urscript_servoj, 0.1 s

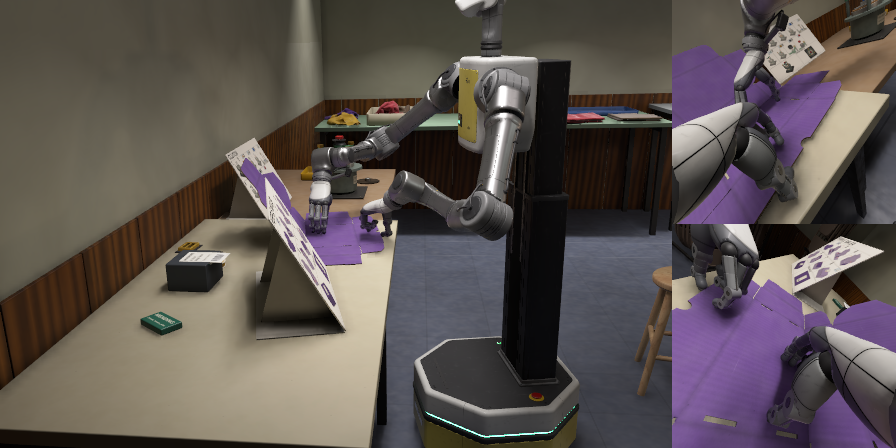R joints 39 36 -54 103 63 -58 -17, 579 -54 798, 1 1 -100, 23 97 1, 75, tips 11 6 134, 25 97 135, 6 97 135, -11 98 131. L joints 17 43 -67 128 4 -52 54, 418 43 794, 2 -25 -97, -80 57 -16, 22, tips 15 -24 123, 17 -77 124, 6 -47 80, -11 -44 72. Torso joints 749. Base. Camera 651 1975 1385, -5 -96 -28, -100 6 -3
servoj([0.6850, 0.6325, -0.9465, 1.8009, 1.0939, -1.0062, -0.3051]) # right
rq_move(71) # right
set_thumb([0.011, 0.006, 0.134]) # right
set_index([0.025, 0.097, 0.135]) # right
set_middle([0.006, 0.097, 0.135]) # right
set_ring([-0.011, 0.098, 0.131]) # right
servoj([0.2955, 0.7507, -1.1696, 2.2421, 0.0640, -0.9129, 0.9367]) # left
rq_move(201) # left
set_thumb([0.015, -0.024, 0.123]) # left
set_index([0.017, -0.077, 0.124]) # left
set_middle([0.006, -0.047, 0.080]) # left
set_ring([-0.011, -0.044, 0.072]) # left
set_torso([0.749])
set_base([0.000, 0.000, 0.0000])

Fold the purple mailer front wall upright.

servoj([0.6820, 0.6235, -0.9557, 1.7755, 1.1027, -1.0021, -0.3207]) # right
rq_move(62) # right
set_thumb([0.011, 0.007, 0.135]) # right
set_middle([0.006, 0.106, 0.136]) # right
servoj([0.3081, 0.7492, -1.1675, 2.2452, 0.0765, -0.9195, 0.9370]) # left
rq_move(237) # left
set_thumb([0.017, -0.031, 0.121]) # left
set_index([0.017, -0.077, 0.123]) # left
set_middle([0.006, -0.047, 0.081]) # left
set_ring([-0.011, -0.044, 0.071]) # left
set_base([0.000, 0.000, 0.0001])
